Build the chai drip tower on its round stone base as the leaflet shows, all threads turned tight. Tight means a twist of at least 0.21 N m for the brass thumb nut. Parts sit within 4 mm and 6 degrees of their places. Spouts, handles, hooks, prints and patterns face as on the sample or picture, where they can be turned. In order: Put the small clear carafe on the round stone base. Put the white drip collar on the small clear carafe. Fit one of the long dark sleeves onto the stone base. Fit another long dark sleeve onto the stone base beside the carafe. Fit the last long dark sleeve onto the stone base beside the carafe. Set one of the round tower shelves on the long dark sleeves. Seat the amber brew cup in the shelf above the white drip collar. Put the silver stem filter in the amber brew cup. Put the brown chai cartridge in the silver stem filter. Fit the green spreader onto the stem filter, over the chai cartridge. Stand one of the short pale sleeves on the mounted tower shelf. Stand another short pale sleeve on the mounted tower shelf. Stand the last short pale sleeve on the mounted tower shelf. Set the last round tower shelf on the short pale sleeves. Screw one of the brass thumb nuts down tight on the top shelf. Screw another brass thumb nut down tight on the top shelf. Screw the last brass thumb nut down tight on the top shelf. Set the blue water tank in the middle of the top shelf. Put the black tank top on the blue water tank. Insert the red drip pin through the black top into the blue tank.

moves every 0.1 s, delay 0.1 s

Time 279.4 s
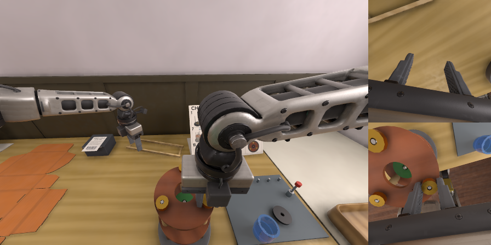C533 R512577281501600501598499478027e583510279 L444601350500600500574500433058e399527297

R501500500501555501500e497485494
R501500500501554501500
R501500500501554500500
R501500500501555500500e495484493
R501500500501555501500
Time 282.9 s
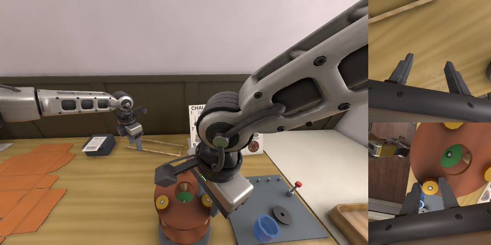C533 R512578281501600501441500580034e562476258 L444601350500600500574500433058e399527297

R500500500499449499500
R500500500499449499500
R500500501500449500500
R500500500500448500500
R500500500500448500500
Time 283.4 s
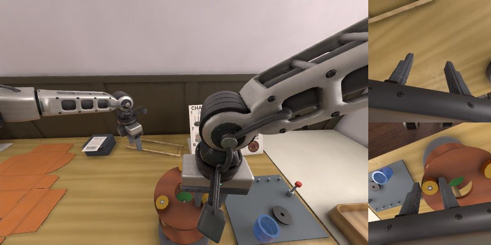C533 R513578281501600501400501495034e572485266 L444601350500600500574500433058e399527297

R500500500499449499500
R500500500499449499500
R499500500500449500500e508515509
R500500500500448500500
R500500500499448500500
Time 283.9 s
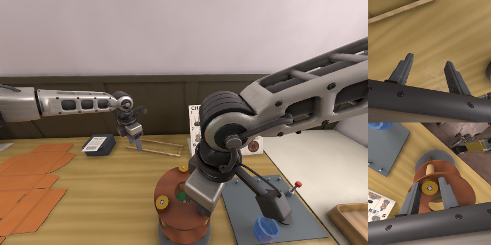C533 R512578281501600501448501414034e578495273 L444601350500600500574500433058e399527297

R500501500499449499500e505514507
R500500500500449499500
R500500499500448500500
R500500500499448500500
R500500500499448499500e502511505
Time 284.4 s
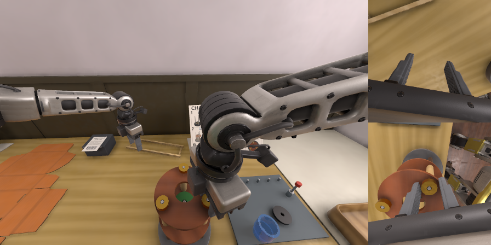C533 R513578281500600501543501410034e582503277 L444601350500600500574500433058e399527297

R499500500500449499500
R500500500500449500500
R500500500499448500500
R500501500499448499500e501510504
R500501500500448499500
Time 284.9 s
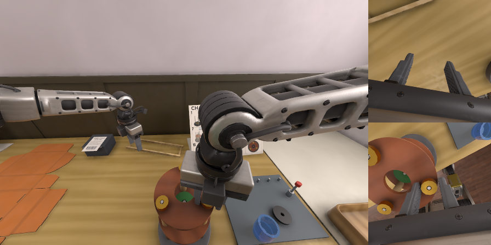C533 R512578281501600501599499486034e583510280 L444601350500600500574500433058e399527297

R500500500500448500500
R500500500499449500500
R500500500499449499500e500508503
R500500500500448499500
R500500500500448499500
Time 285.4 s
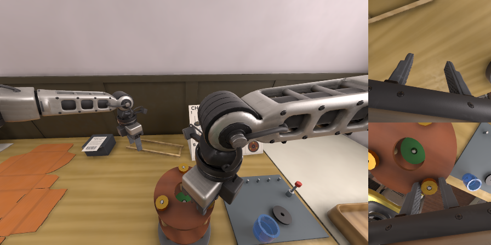C533 R512578281501600500566499575034e584516281 L444601350500600500574500433058e399527297

R500500500500452500500
R500500500500470500500
R500500500
hold
hold
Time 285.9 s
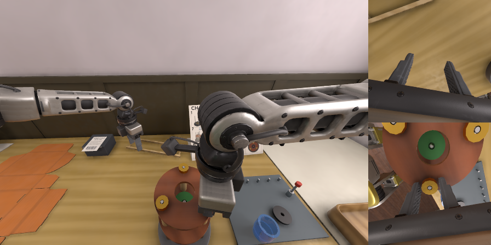C533 R512578281501600501516499599034e584520283 L444601350500600500574500433058e399527297

R500500500500521500483e499494499
R500500500500542500500
R500500500500550501500e499487496
R500500500501550501500
R500500500501550500500
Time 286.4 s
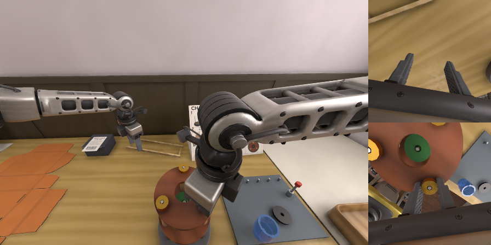C533 R512578281501600501569499572027e584517282 L444601350500600500574500433058e399527297

R500500500500550500500
R500500500500550500500
R500500501501551501500e498488496
R500500501501551501500
R500500501501550501500
